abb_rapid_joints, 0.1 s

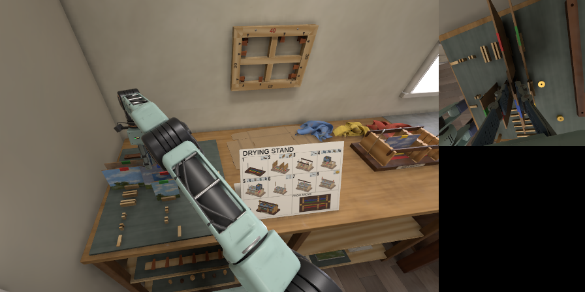R joints -33 69 -14 34 17 86 114, 593 339 154, -16 0 -99, 99 1 -16, 20. Torso joints 453. Base. Camera 3 123 746, 74 -11 -67, -15 -99 0
MoveAbsJ [-33.2,69.2,-13.9,34.2,17.2,85.9,114.2], vmax, fine, tool0;
g_MoveTo 20.0;
Set_torso [452.6];
Set_base [0.0,0.0,0.0];

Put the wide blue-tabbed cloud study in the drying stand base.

MoveAbsJ [-33.4,69.3,-13.9,35.5,17.2,84.5,114.0], vmax, fine, tool0;
Set_base [0.0,-0.1,0.0];
